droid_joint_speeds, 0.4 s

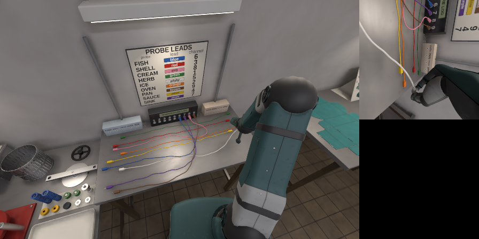R joints 20 35 121 -24 -69, 579 -220 970, 24 -69 -69, 86 48 -18, 0, tips 15 37 124, 17 59 126, 7 45 62. Torso joints 710. Base. Head 0 48. Camera 19 172 1661, 67 -1 -74, -1 -100 0

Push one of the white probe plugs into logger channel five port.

[-0.34, -0.19, -0.10, 0.42, -0.39, 1.00, 0.005, 0.023, -0.015, 0.005, -0.022, -0.015, 0.000, 0.000, 0.000, 0.000, 0.000, 0.000, 0.000, 0.00, 0.00]
